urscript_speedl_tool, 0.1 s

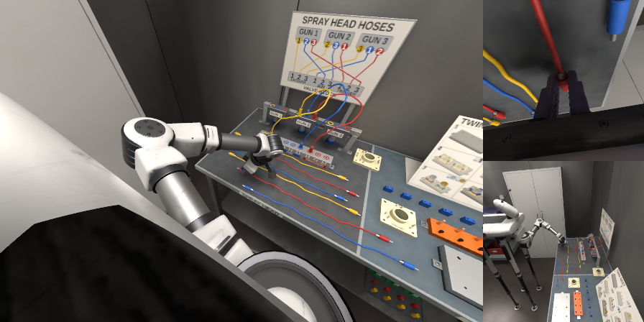R 10 566 453, -42 87 25, -51 0 -86, 13. Base. Camera 596, 0 75 67, 100 0 0

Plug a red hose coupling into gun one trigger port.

speedl(in_tool([-0.175, -0.013, -0.050, 0.09, 0.50, -0.09]), a=5)
rq_move(254)
set_base([0.000, 0.000, 0.00])
